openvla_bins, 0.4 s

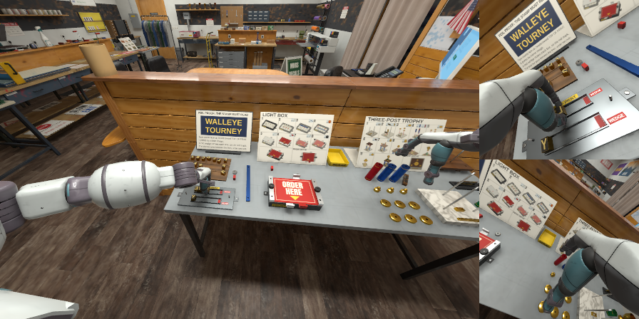R 625 19 571, 0 74 67, 12 -66 74, 119, tips 21 -14 152, 30 130 154, 6 130 155. L -167 146 810, 0 74 67, -8 67 -74, 8, tips 22 -38 153, 24 -77 155, 9 -56 79. Base. Head 7 42. Camera 688, 0 -74 -67

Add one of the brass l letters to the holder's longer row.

128 128 128 128 128 128 255 128 128 128 128 128 128 128 128 128 128 128 128 128 128 128 18 126 141 131 126 116 132 128 128 128 128 128 128 128 128
